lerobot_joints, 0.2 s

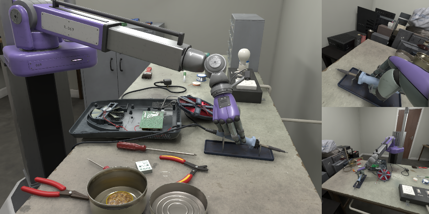R joints -32 80 256 -39 -57 101, 808 363 50, 27 26 -93, 69 -72 0, 16, tips 15 31 122, 23 61 123, 5 62 123, -8 29 64, -17 31 56. Torso joints 623. Camera 1274 -240 455, -76 52 -39, 56 83 0
{"j1.pos": -31.7, "j2.pos": 79.7, "j3.pos": 255.7, "j4.pos": -39.0, "j5.pos": -56.8, "j6.pos": 100.7, "grip.pos": 17, "thumb_x.pos": 14.7, "thumb_y.pos": 30.5, "thumb_z.pos": 122.0, "index_x.pos": 23.2, "index_y.pos": 60.8, "index_z.pos": 122.5, "middle_x.pos": 5.4, "middle_y.pos": 61.8, "middle_z.pos": 123.4, "ring_x.pos": -7.6, "ring_y.pos": 28.5, "ring_z.pos": 64.2, "little_x.pos": -17.0, "little_y.pos": 30.9, "little_z.pos": 56.4, "t1.pos": 622.7}

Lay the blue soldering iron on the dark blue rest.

{"j1.pos": -31.7, "j2.pos": 79.6, "j3.pos": 256.1, "j4.pos": -39.1, "j5.pos": -56.9, "j6.pos": 100.6, "grip.pos": 1, "thumb_x.pos": 17.7, "thumb_y.pos": 49.5, "thumb_z.pos": 115.0, "index_x.pos": 22.2, "index_y.pos": 53.8, "index_z.pos": 120.5, "middle_x.pos": 5.4, "middle_y.pos": 51.8, "middle_z.pos": 119.4, "ring_x.pos": -7.8, "ring_y.pos": 27.9, "ring_z.pos": 63.6, "little_x.pos": -16.6, "little_y.pos": 31.0, "little_z.pos": 57.2, "t1.pos": 622.7}
